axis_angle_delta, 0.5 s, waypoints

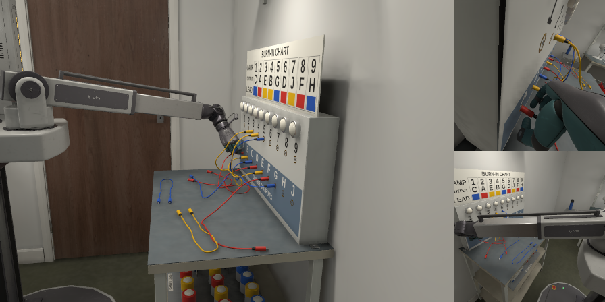R 848 183 94, 38 -1 -92, -1 -100 0, 6, tips 18 30 105, 17 68 105, 7 34 77, -8 29 70, -18 31 62. Base. Camera 398 -1246 469, 26 94 -23, 97 -26 2

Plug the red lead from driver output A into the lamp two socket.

position: -3.1 0.7 2.5; rotation: 0.00 0.02 1.00 10.8; gripper: 0.7; thumb: -0.1 -0.1 -0.1; index: 0.0 -0.1 0.0; middle: 0.0 0.2 0.8; ring: 0.0 0.2 0.7; little: 0.0 0.2 0.7
base: 0.0 0.0 0.0
